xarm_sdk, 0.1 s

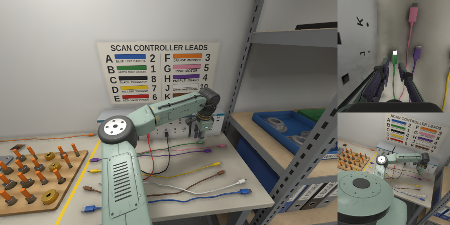R 759 -227 35, 17 -1 -99, -98 -7 -16, 24. Base. Camera 246 -10 489, 86 -10 -49, -11 -99 0
arm.set_servo_cartesian([758.7, -227.2, 35.2, -170.5, -1.5, -86.3])
arm.set_gripper_position(169)
base.move(0.0, 0.0, 0.0)

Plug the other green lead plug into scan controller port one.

arm.set_servo_cartesian([756.3, -224.3, 22.1, -170.5, -1.7, -86.6])
